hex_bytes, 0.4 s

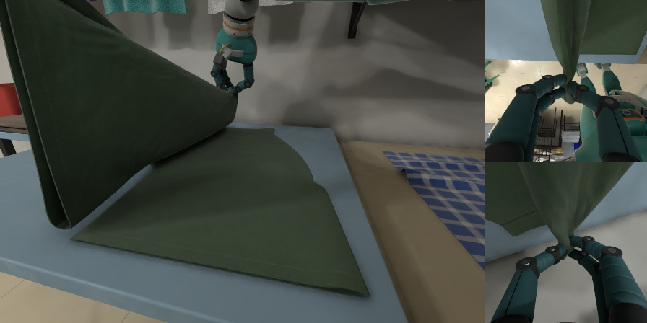R -25 51 592, -11 81 58, -91 -32 27, 0, tips 0 -6 144, 12 11 144, -12 9 148. L -158 -69 211, -7 98 -20, 96 1 -28, 0, tips 0 10 144, 12 -7 146, -12 -6 146. Base. Head -8 23. Camera 947, 0 39 92, 100 0 0

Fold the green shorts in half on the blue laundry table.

8047E880C800800800FFF80080080080080080080080080080380685281280B7FCFFF800800800800800800800800800800800800800800
